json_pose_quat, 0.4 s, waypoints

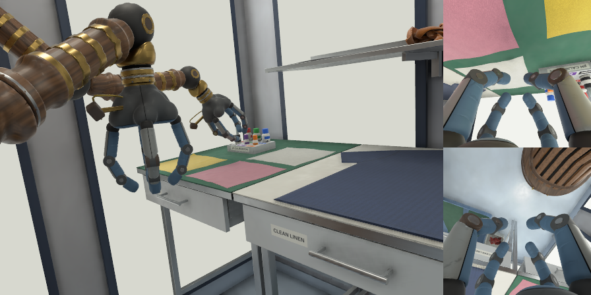R 379 -221 929, 0 0 -100, 41 91 0, 55, tips 0 -37 179, 37 0 179, 0 37 179, -37 0 179. L 948 153 915, 56 -18 -81, -32 85 -42, 41, tips 0 30 179, 30 0 179, 0 -30 179, -30 0 179. Base. Camera 98 -784 1083, 62 76 -17, 76 -64 -11
{"right": {"position": [0.379, -0.221, 0.929], "rotation": [0.002, -0.207, -0.978, 0.000], "gripper": 0.055, "thumb": [0.000, -0.037, 0.179], "index": [0.037, 0.000, 0.179], "middle": [0.000, 0.037, 0.179], "ring": [-0.037, 0.000, 0.179]}, "left": {"position": [0.948, 0.153, 0.915], "rotation": [0.265, -0.221, 0.925, -0.162], "gripper": 0.041, "thumb": [0.000, 0.030, 0.179], "index": [0.030, 0.000, 0.179], "middle": [0.000, -0.030, 0.179], "ring": [-0.030, 0.000, 0.179]}, "base": [0.000, 0.000, 0.000]}

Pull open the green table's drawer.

{"right": {"gripper": 0.054, "thumb": [0.000, -0.037, 0.178]}, "left": {"position": [0.819, 0.175, 0.899], "rotation": [0.305, -0.274, 0.898, -0.158], "gripper": 0.036, "thumb": [0.000, 0.027, 0.178], "index": [0.028, 0.000, 0.178], "middle": [0.000, -0.027, 0.178], "ring": [-0.028, 0.000, 0.178]}}
